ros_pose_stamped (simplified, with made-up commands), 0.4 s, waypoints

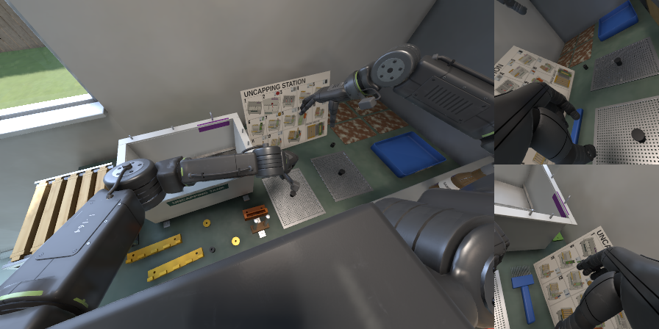R 421 -360 297, 0 0 -100, 82 57 0, 81, tips 13 -10 103, 18 89 104, 3 90 105, -11 90 102, -24 88 86. L 341 -250 157, -1 -11 -99, -51 86 -9, 24, tips 12 -14 104, 13 -64 105, 5 -37 62, -9 -34 55, -18 -33 50. Base. Head -19 57. Camera 119 -26 647, 51 -18 -84, -33 -94 0
right_pose: {position: {x: 0.4207, y: -0.3597, z: 0.2968}, orientation: {x: -0.461, y: -0.887, z: 0.002, w: 0.000}}
right_gripper: {position: 0.0806}
right_thumb: {thumb_x: 0.0125, thumb_y: -0.0104, thumb_z: 0.1033}
right_index: {index_x: 0.0177, index_y: 0.0890, index_z: 0.1043}
right_middle: {middle_x: 0.0033, middle_y: 0.0896, middle_z: 0.1053}
right_ring: {ring_x: -0.0105, ring_y: 0.0899, ring_z: 0.1022}
right_little: {little_x: -0.0237, little_y: 0.0878, little_z: 0.0858}
left_pose: {position: {x: 0.3408, y: -0.2503, z: 0.1573}, orientation: {x: 0.263, y: -0.963, z: 0.049, w: 0.019}}
left_gripper: {position: 0.0238}
left_thumb: {thumb_x: 0.0123, thumb_y: -0.0141, thumb_z: 0.1040}
left_index: {index_x: 0.0126, index_y: -0.0645, index_z: 0.1053}
left_middle: {middle_x: 0.0050, middle_y: -0.0366, middle_z: 0.0621}
left_ring: {ring_x: -0.0086, ring_y: -0.0341, ring_z: 0.0554}
left_little: {little_x: -0.0181, little_y: -0.0329, little_z: 0.0502}
base: {forward: 0.0000, left: 0.0000, turn_left: 0.000}
head: {pan: -0.338, tilt: 0.999}

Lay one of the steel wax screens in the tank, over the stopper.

right_pose: {position: {x: 0.4205, y: -0.3598, z: 0.2967}, orientation: {x: -0.461, y: -0.887, z: 0.002, w: 0.000}}
left_pose: {position: {x: 0.3057, y: -0.2876, z: 0.0477}, orientation: {x: 0.418, y: -0.899, z: 0.068, w: 0.112}}
left_gripper: {position: 0.0241}
left_thumb: {thumb_x: 0.0124, thumb_y: -0.0139, thumb_z: 0.1040}
left_index: {index_x: 0.0125, index_y: -0.0650, index_z: 0.1052}
left_middle: {middle_x: 0.0050, middle_y: -0.0366, middle_z: 0.0622}
left_ring: {ring_x: -0.0086, ring_y: -0.0341, ring_z: 0.0555}
left_little: {little_x: -0.0174, little_y: -0.0330, little_z: 0.0494}
head: {pan: -0.336, tilt: 0.999}
